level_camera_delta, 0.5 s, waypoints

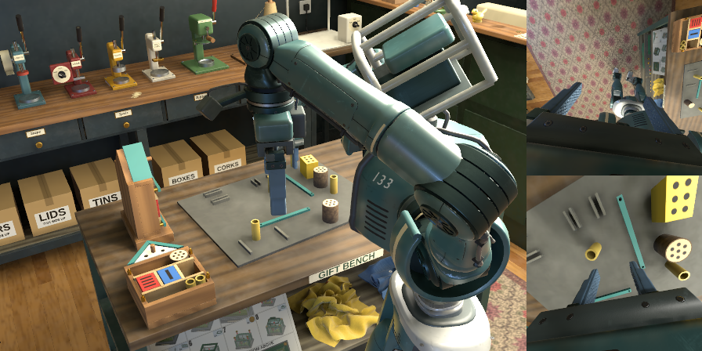R 27 829 1587, -1 100 -2, 94 1 35, 54. L -4 399 710, 0 100 0, -7 0 100, 110. Base. Camera 935, -2 48 88, 100 5 0

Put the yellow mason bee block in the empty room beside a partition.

R581503620501503501500 L500500500 B500500500
